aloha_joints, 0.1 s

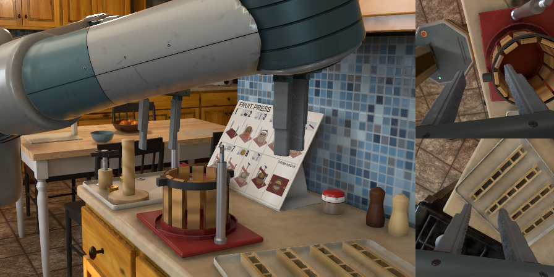R joints 116 61 -96 115 -72 100 -58, 503 -348 287, 0 0 -100, 92 39 0, 44. L joints 106 29 -93 119 108 -88 -5, 470 84 218, -8 1 -100, 99 -6 -8, 64. Torso joints 774. Base. Camera -26 -955 443, 51 84 -18, 85 -52 1
[1.847, 0.510, -1.624, 2.072, 1.893, -1.537, -0.089, 0.50, 2.026, 1.066, -1.673, 2.011, -1.249, 1.741, -1.011, 0.34, 0.774, 0.000, 0.000, 0.000]

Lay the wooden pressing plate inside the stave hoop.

[1.908, 0.703, -1.602, 2.107, 1.928, -1.611, -0.230, 0.50, 2.026, 1.065, -1.674, 2.010, -1.249, 1.741, -1.011, 0.34, 0.774, 0.000, 0.000, 0.000]
